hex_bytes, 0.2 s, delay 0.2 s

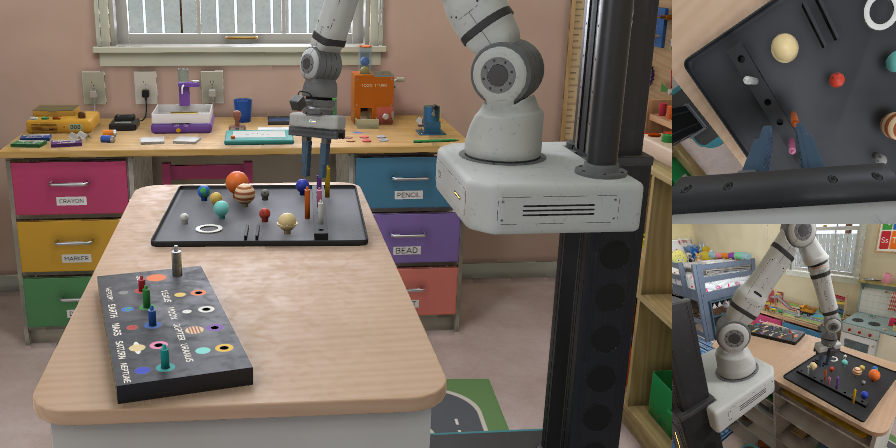R -43 443 1789, -6 99 -14, -92 0 40, 27. Base. Camera 553, 0 30 95, 100 -1 0

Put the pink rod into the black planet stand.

78281785E800800800C1D800800800
